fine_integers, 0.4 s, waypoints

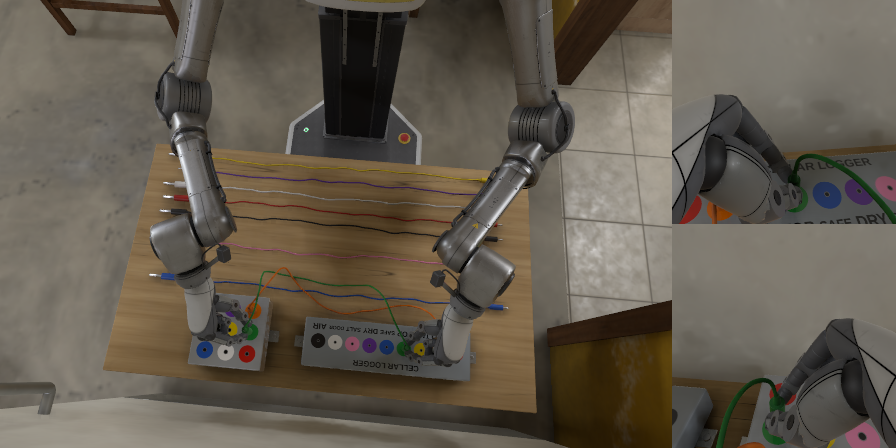R 760 -172 103, 10 57 -82, 99 -17 1, 1, tips 17 39 134, 17 64 135, 7 49 68, -11 47 60. L 761 165 75, 11 -57 -82, -98 -18 -1, 0, tips 17 -40 134, 18 -61 135, 7 -48 67, -11 -46 60. Base. Camera 829 27 1045, -31 -4 -95, -10 99 -1
75997,-17200,10253,-20409,-17325,-6566,106,1662,3876,13395,1697,6352,13484,714,4851,6760,-1104,4686,6018,76073,16491,7505,20525,-17178,6609,0,1694,-4047,13353,1777,-6101,13507,725,-4840,6734,-1085,-4647,6033,0,0,0

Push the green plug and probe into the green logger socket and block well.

76025,-17203,10198,-20466,-17319,-6372,0,1662,3774,13393,1730,6438,13473,708,4856,6757,-1103,4689,6011,76118,16409,7651,20634,-17221,6357,0,1694,-4646,13153,1877,-5501,13207,725,-4740,7434,-1085,-4547,6633,3,9,1
